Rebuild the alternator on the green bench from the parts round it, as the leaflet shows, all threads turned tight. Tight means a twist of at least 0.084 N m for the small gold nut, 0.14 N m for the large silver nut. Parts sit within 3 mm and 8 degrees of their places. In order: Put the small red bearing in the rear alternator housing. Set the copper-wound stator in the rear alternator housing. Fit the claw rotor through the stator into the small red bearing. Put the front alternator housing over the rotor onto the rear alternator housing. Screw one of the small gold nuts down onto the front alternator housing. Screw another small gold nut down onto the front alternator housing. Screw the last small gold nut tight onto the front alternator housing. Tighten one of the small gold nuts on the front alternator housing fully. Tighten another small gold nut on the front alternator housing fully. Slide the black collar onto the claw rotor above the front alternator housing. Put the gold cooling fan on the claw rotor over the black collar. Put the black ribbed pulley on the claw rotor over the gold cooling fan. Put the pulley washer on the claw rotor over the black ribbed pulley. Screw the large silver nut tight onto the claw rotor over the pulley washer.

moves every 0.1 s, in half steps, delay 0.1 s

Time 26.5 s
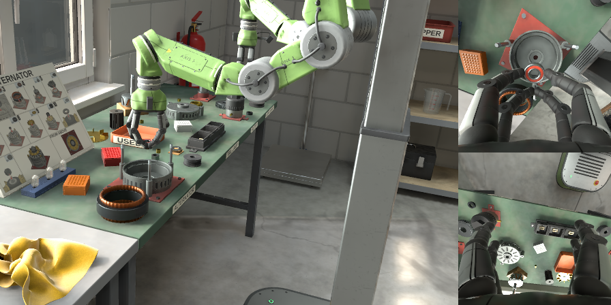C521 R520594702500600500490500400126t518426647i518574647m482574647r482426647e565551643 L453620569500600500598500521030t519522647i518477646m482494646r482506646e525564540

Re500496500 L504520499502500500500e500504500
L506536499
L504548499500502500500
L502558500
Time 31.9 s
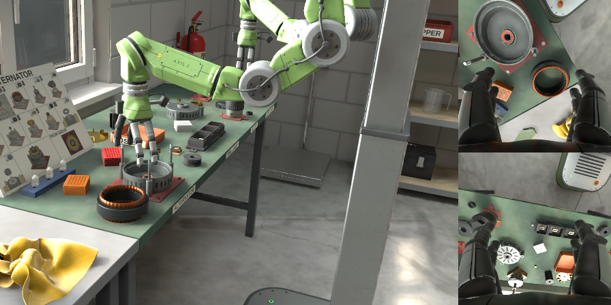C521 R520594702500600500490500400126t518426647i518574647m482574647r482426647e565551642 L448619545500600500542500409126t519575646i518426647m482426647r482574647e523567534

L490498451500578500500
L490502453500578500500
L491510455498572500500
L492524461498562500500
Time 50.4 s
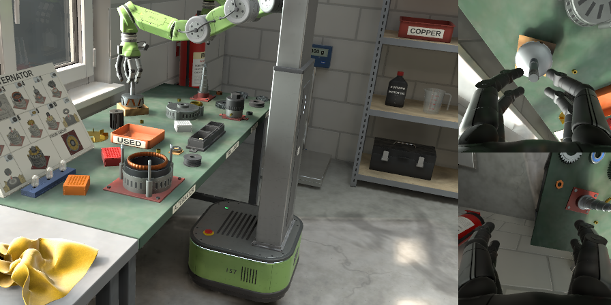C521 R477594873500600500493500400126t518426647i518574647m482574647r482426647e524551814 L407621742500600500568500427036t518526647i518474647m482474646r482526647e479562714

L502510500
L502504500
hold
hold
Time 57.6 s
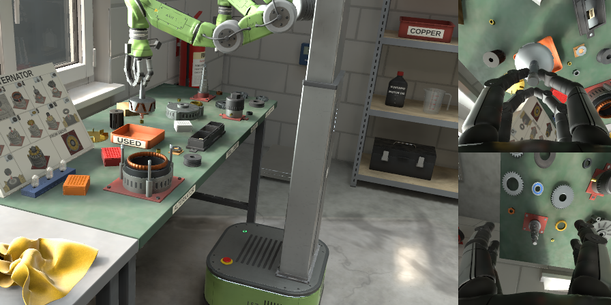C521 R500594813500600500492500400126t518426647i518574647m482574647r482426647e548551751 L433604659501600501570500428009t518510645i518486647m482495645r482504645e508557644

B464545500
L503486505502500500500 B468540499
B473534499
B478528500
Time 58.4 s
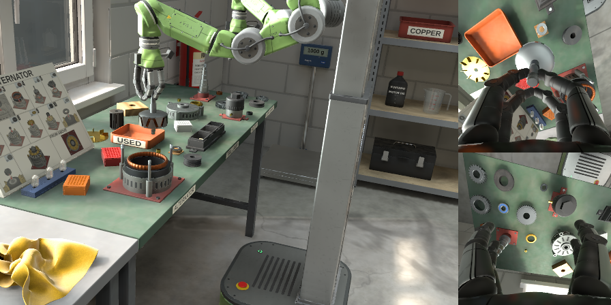C521 R513594780500600500492500400126t518426647i518574647m482574647r482426647e559551722 L445604626501600501570501428009t518510645i518486647m482495645r482504645e519557614

hold
hold
hold
hold
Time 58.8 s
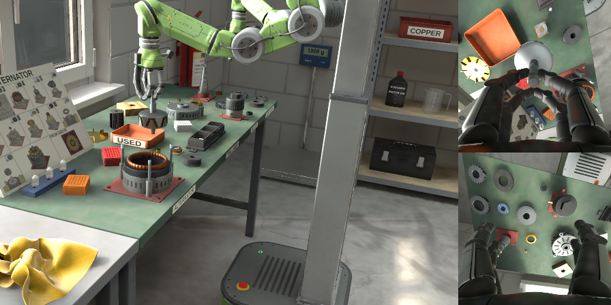C521 R513595781500600500492500400126t518426647i518574647m482574647r482426647e559551722 L445604628501600501570500428009t518510645i518485647m482495645r482504645e520557614

hold
hold
hold
hold
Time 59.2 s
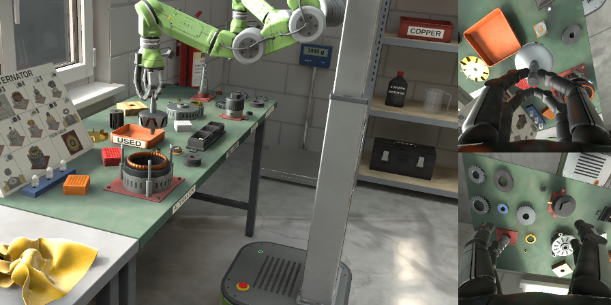C521 R513594780500600500492500400126t518426647i518574647m482574647r482426647e559551722 L445604626500600501570501428009t518510645i518485647m482495645r482504645e520557614

L504484491
L507480474500500500500
L510476449
L512474426
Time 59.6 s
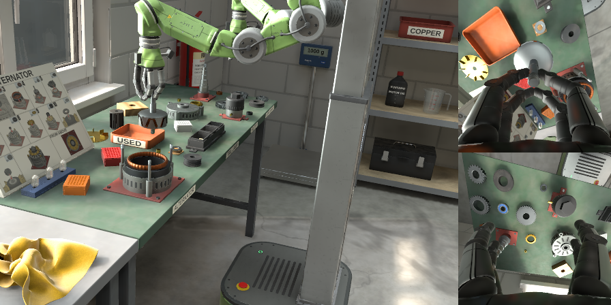C521 R513594781500600500492500400126t518426647i518574647m482574647r482426647e559551722 L445603623500600500570500428009t518510645i518485647m482495645r482504645e521557613

L510468410
L512466400500498498500
L512464396
L514466395
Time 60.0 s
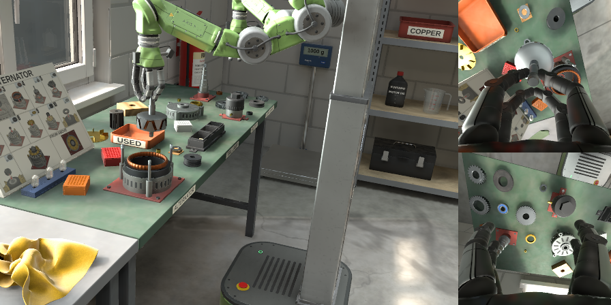C521 R513594781500600500492500400126t518426647i518574647m482574647r482426647e559551722 L447598602500600500570500429009t518510645i518485647m482495645r482504645e522555608

L514466397
L514466399e489480474
L512468410e487478474
L511472422500498498500e485480476
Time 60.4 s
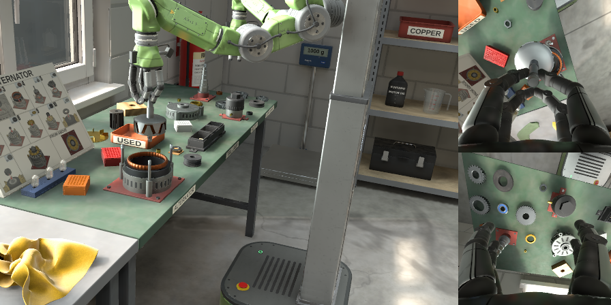C521 R513594781500600500492500400126t518426647i518574647m482574647r482426647e559551722 L449594579500600501570500429009t518510645i518486647m482495645r482504645e519553602

L507476445e486486482
L506480468e492490489
L504484489e495492497
Le500490500
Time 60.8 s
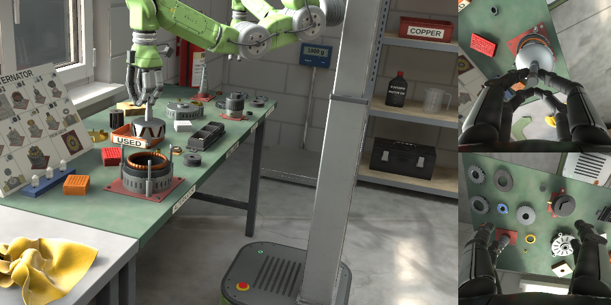C521 R513594780500600500492500400126t518426647i518574647m482574647r482426647e559551722 L450592568500600500571500429009t518510645i518486647m482495645r482504645e518552599

Le500490502
Le502490502
L504486501502500500500e500492500
Le502488500
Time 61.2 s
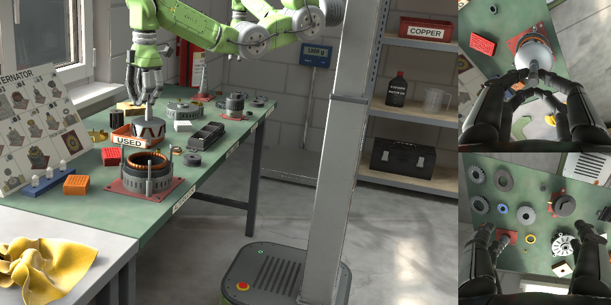C521 R513594781500600500492500400126t518426647i518574647m482574647r482426647e559551722 L450591569500600500571500429009t518510645i518485647m482495645r482504645e518552599

Le500488500
Le500488500
L503490504e498492500
L501496506e500494502
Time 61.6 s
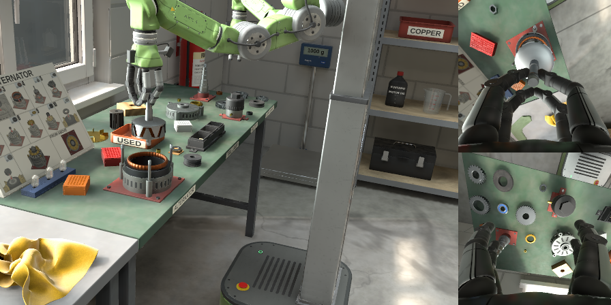C521 R513594780500600500492500400126t518426647i518574647m482574647r482426647e559551722 L450591568500600500571500429009t518510645i518485647m482495645r482504645e518552599

L501506506e500500502
L501518506e501508504
L501530506e503510504
L501540506
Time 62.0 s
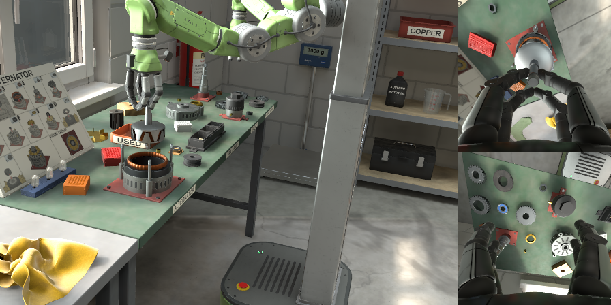C521 R513594780500600500492500400126t518426647i518574647m482574647r482426647e559551722 L450597569500600500571500429009t518510645i518485647m482495645r482504645e518554600

L501542504
L503538504
L505530503
L504520501
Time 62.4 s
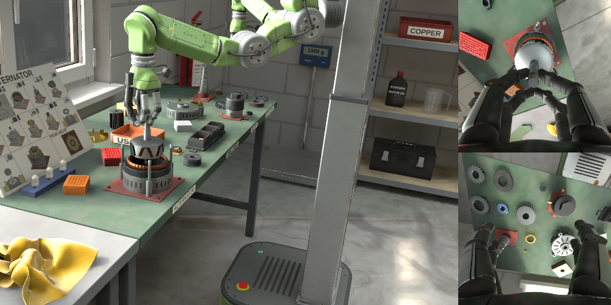C521 R513594780500600500492500400126t518426647i518574647m482574647r482426647e559551722 L449609570501600500571500429009t518510645i518485647m482495645r482504645e519560600

L504512501
L505512503
L504512501
L504514501
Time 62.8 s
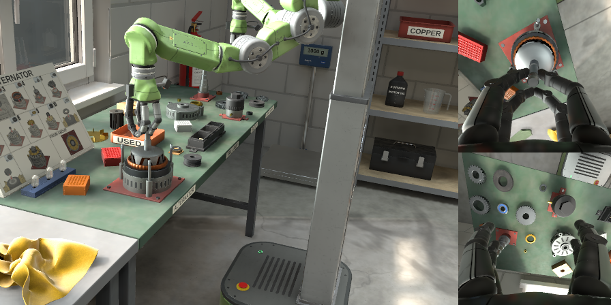C521 R513594780500600500492500400126t518426647i518574647m482574647r482426647e559551722 L450615570500600500571500429009t518510645i518485647m482495645r482504645e520562600

L502512502
L503510504
L502502502
L507502503
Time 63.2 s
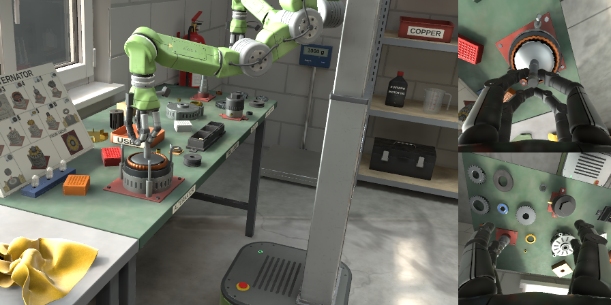C521 R513594780500600500492500400126t518426647i518574647m482574647r482426647e559551722 L449619570500600500571500429009t518510645i518485647m482495645r482504645e520563600

L507502503
hold
hold
hold
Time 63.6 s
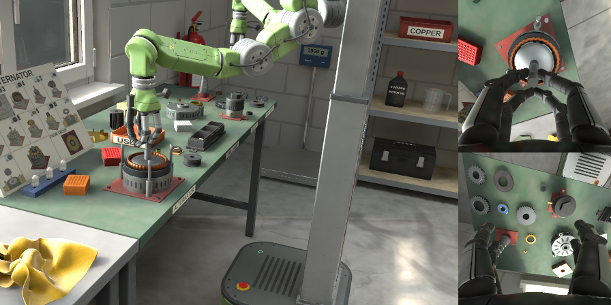C521 R513594781500600500492500400126t518426647i518574647m482574647r482426647e559551722 L450621570500600500571500430009t518510645i518485647m482495645r482504645e520564601

hold
L502500502498500500500t500485493i500524489m500522488r500478488
L502500502t500501500i500501500m500501500r500499500
Li500499500m500499500r500501500
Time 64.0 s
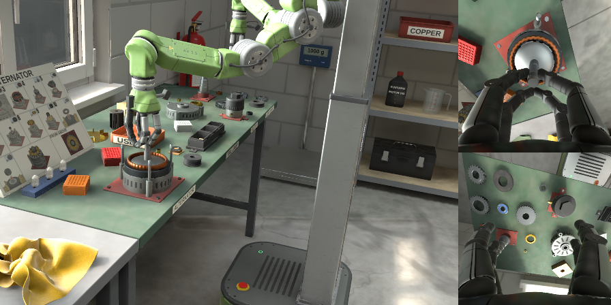C521 R513594781500600500492500400126t518426647i518574647m482574647r482426647e559551722 L450621570500600499571500430009t519511646i518485647m482494645r482504645e520564601

Lt500501500i500498500m500499500r500501500
Lt500500499i500498499m500499499r500501499
Lt500501499i500497499m500498499r500502499
Lt500509500i500492500m500488500r500513500
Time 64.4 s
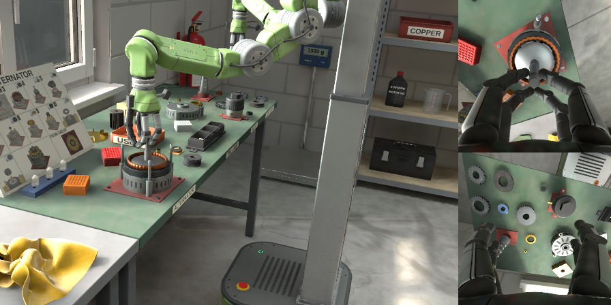C521 R513594781500600500492500400126t518426647i518574647m482574647r482426647e559551722 L450621570500600499571499429015t519514646i518483647m482492646r482507646e520564601

Lt500516500i500489500m500483501r500518501
Li500492500
Lt500505501i500497500r500510501
Lt500498500m500496500
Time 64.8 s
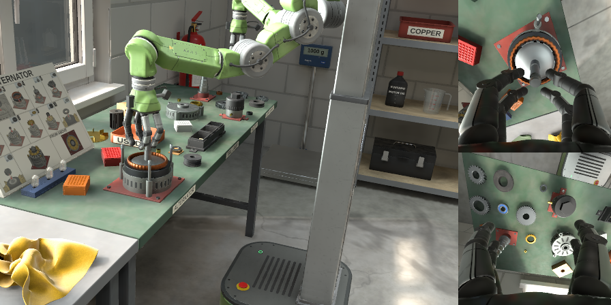C521 R513594781500600500492500400126t518426647i518574647m482574647r482426647e559551722 L450621570500600500571499429039t519529646i518474646m482477646r482523646e520564601

hold
L502496500t500498500
L502494500r500501500
L502484500
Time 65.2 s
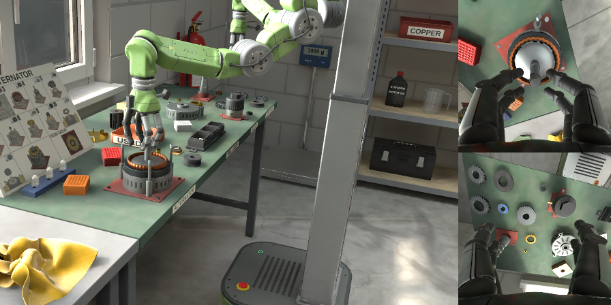C521 R513594781500600500492500400126t518426647i518574647m482574647r482426647e559551722 L450621570500600500571499430035t519526646i518474647m482474646r482525647e520564601

L502468500
L502454500
L502446500
L502448500
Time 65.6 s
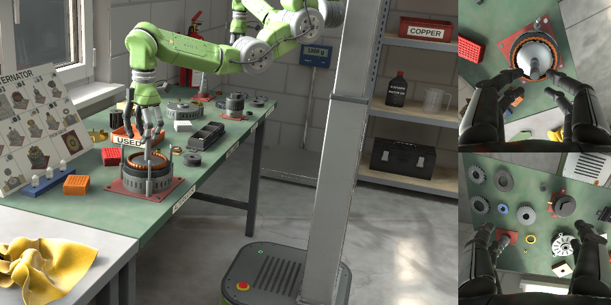C521 R513594781500600500492500400126t518426647i518574647m482574647r482426647e559551722 L450613570500600499571500429035t519526646i518474647m482474646r482526647e520560600

L502460500
L502478500
L502490500
hold
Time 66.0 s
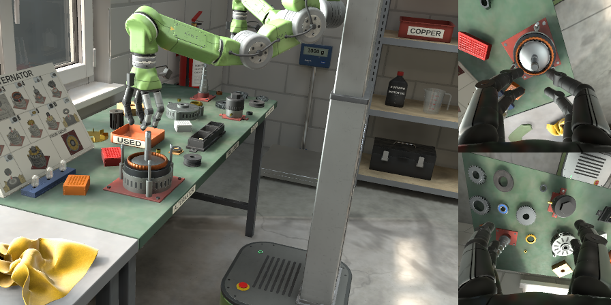C521 R513594781500600500492500400126t518426647i518574647m482574647r482426647e559551722 L450606570500600499571499430035t519526646i518474647m482474646r482526647e519558600

hold
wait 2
L500498500
hold
hold
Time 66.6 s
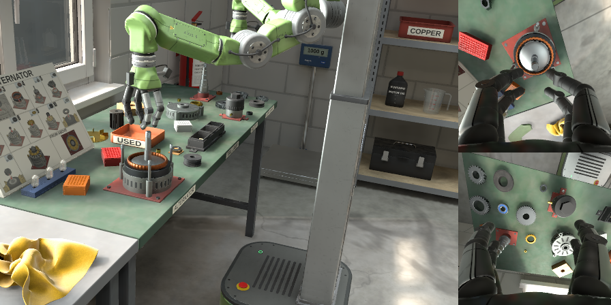C521 R513594781500600500492500400126t518426647i518574647m482574647r482426647e559551722 L450606570500600500571499429035t519526646i518474647m482474646r482526647e519558600

hold
Rt500498499i500502499m500502499r500498499
Rt500491495i500509495m500509495r500491495
Rt500482488i500519489m500519489r500481489
Rt500477483i500525484m500525484r500475484
Rt500481485i500521486m500521486r500479486
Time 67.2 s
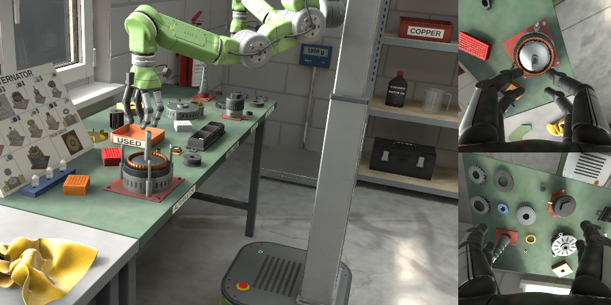C521 R513594781500600500492500400126t518410636i518590638m482590638r482410638e559551722 L450606570500600500571499429035t519526646i518474647m482474646r482526647e519558600

hold
hold
hold
hold
R495504495500498500500t500506505i500494504m500494504r500506504 L503494505502496502500e502486502
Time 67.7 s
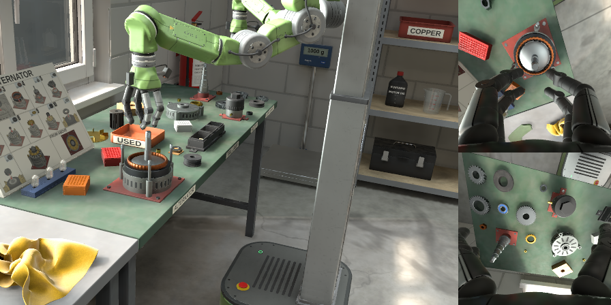C521 R513594781500600500492500400126t518399627i518602629m482602629r482398629e559551722 L450606570500600500571499429035t519526646i518474647m482474646r482526647e519558600

R485512489500496500500t500511509i500488507m500488507r500512507 L503486514502490502500e505482505
R471524479500494500500t500511509i500488507m500488507r500512507 L505474524500482500500e508484509
R459536469500490500500t500512509i500489507m500489507r500511507 L507466533500474500500
R447544462500488500500t500505504i500496502m500496502r500504502 L508462537500470500500
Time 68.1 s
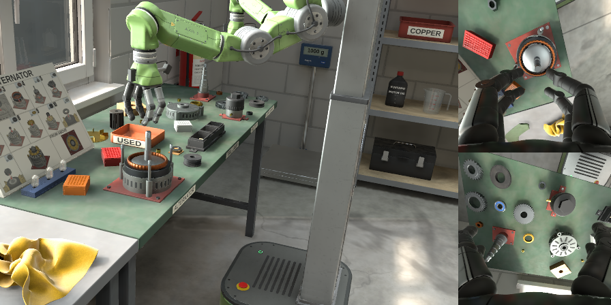C521 R508598777500600500496500400126t518409636i518591636m482591636r482409636e558553721 L450602574500600500578500437035t519526646i518474647m482474646r482526647e521554602

R440550457500486502500t500504503i500495504m500495504r500505504 L507464535500470500500
R438550455500486502500t500502501i500495503m500495503r500505503 L506474527502478500500
R438550453500486502500t500513506i500479509m500479509r500521509 L504482518502488500500
R436550454500484502500t500501500i500498501m500498501r500502501 L504492507500494500500
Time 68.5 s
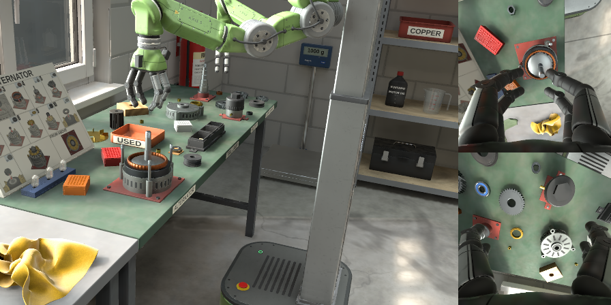C521 R495609768501600500506500400126t518415640i518585640m482585640r482415640e553559720 L451595581499600500588501453035t519526646i518474647m482474646r482526647e523550604

R436552456500484502500t500509504i500485506m500485506r500515506 L502498500500498500500
R438552455498486502500t500499501i500504500m500504500r500496500
R438550455498486502500t500497499i500507497m500507497r500493497
R438550455500486502500t500494497
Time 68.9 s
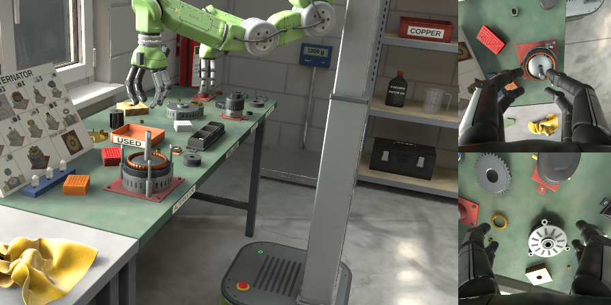C521 R480621758501600500518500402126t518422644i518575645m482575645r482425645e545562720 L451595581500600500589500455035t519526646i518474647m482474646r482526647e523550604

R438550455500486502500
R443546460500486502500
R452538467500488502500
R469526476498492502500
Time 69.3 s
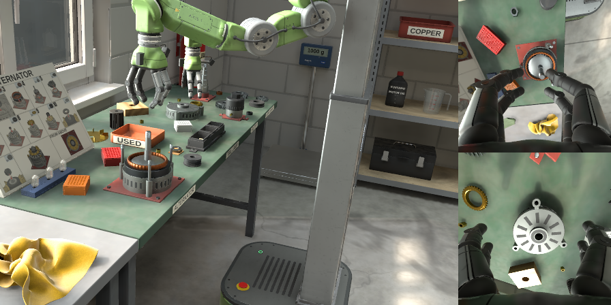C521 R467632749501600500528500404126t518416640i518584641m482584641r482416641e536563720 L451595581500600500589500454035t519526646i518474647m482474646r482526647e523550604

R481514486499496504500
R493506493
hold
R502498502500500500500
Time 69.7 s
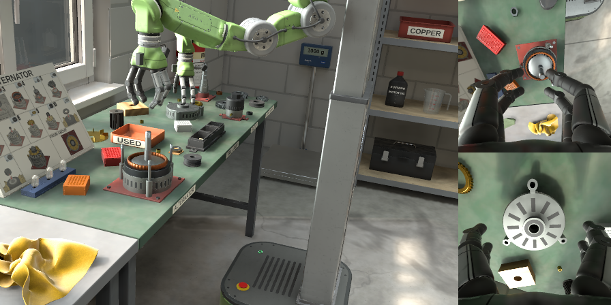C521 R462635746500600500531500405126t518416640i518584640m482584640r482416640e534563719 L451595581500600500589500454035t519526646i518474647m482474646r482526647e523549604

L502498502
R502500500
hold
hold
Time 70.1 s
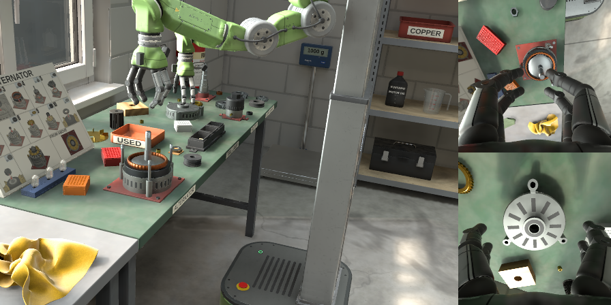C521 R463635746500600500531500405126t518416640i518584640m482584640r482416640e534563719 L451595581500600500589500454035t519526646i518474647m482474646r482526647e523549604

R502498502
hold
R502500502
R502500502
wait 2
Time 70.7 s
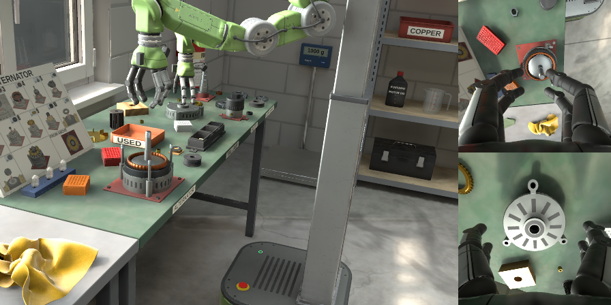C521 R463635747500600500531500405126t518416640i518584640m482584640r482416640e534563719 L451595581500600500589500454035t519526646i518474647m482474646r482526647e523549604

R502502500
R502508500
R500518500
R498526498500498500500
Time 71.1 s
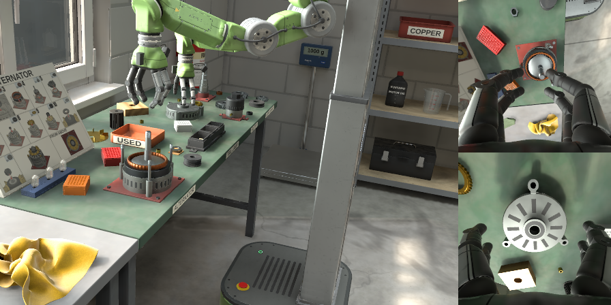C521 R462638747500600500531500405126t518416640i518584640m482584640r482416640e534563720 L451595581500600500589500454035t519526646i518474647m482474646r482526647e523549604

R500532498
R500534500
R502530500500500502500e494498501
R502522502
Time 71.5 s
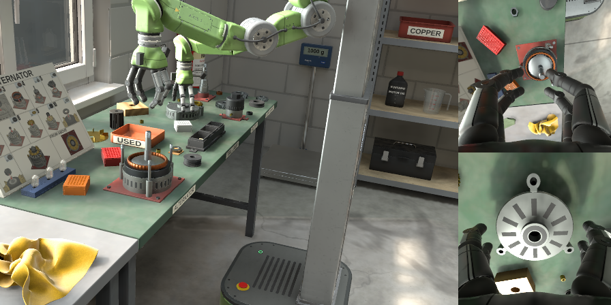C521 R462645747500600500532500405126t518416640i518584640m482584640r482416640e532563720 L451595581500600500589500454035t519526646i518474647m482474646r482526647e523549604

R502514500
R502506500
hold
hold
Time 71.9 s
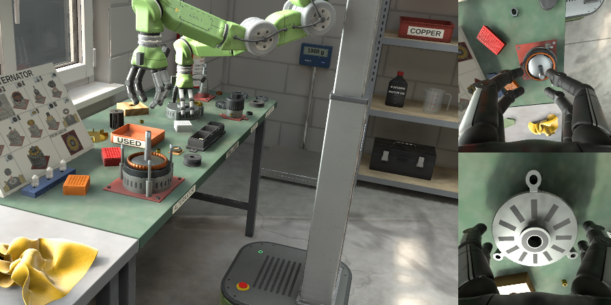C521 R462647747500600500532500405126t518416640i518584640m482584640r482416640e532563720 L451595581500600500589500454035t519526646i518474647m482474646r482526647e523549604

Rt500503503i500497502m500497502r500503502
Rt500505504i500495503m500495503r500505503
Rt500506503i500495503m500495503r500505503
Rt500505503i500495503m500495503r500505503
Ri500496503m500496503r500504503
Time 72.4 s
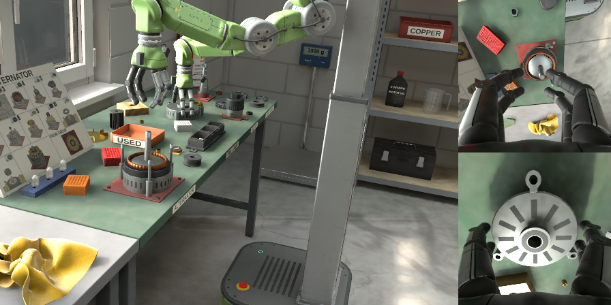C521 R462647747500600500532500405126t518422644i518579643m482579643r482421643e532563720 L451595581500600500589500454035t519526646i518474647m482474646r482526647e523549604

Ri500496502m500496502r500504502
Rt500502501i500495502m500495502r500505502
Rt500503501i500494501m500494501r500506501
Rt500504501i500496501m500496501r500504501
Rt500504501i500498501m500494501r500506501
Rt500503500m500499501r500501501
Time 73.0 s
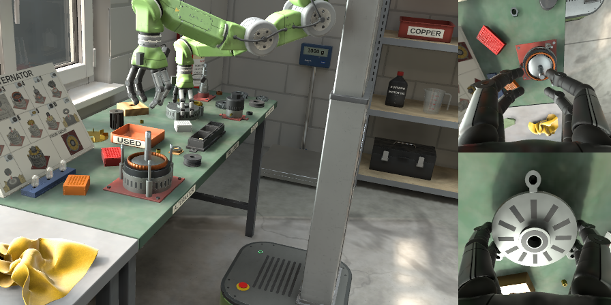C521 R462647747500600500532500405126t518428646i518574646m482573646r482428646e532563720 L451595581500600500589500454035t519526646i518474647m482474646r482526647e523549604

Rt500511503i500478505m500479505r500521505
Rt500525506i500455505m500457505r500542505
Rt500538505i500438500m500438500r500561500
Rm500441500
R502496502m500442499
R502490502
R502474500
R500454500
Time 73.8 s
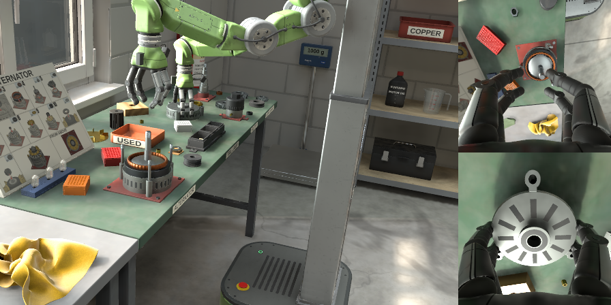C521 R462646747500600500532500405125t519429647i518570647m482569647r482430647e533563720 L451595581500600500589500454035t519526646i518474647m482474646r482526647e523549604

R499436494500498500500
R497426484500496500500
R491432465500490500500
R487448447500482500500
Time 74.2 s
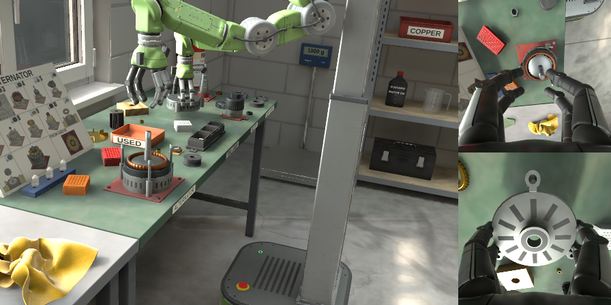C521 R462633744500600500534500406125t519429647i518570647m482569647r482430647e534561718 L451595581500600500589500454035t519526646i518474647m482474646r482526647e523549604

R483466436500478500500
R483480436500480500500
R488488451500484500500
R494492471500490500500
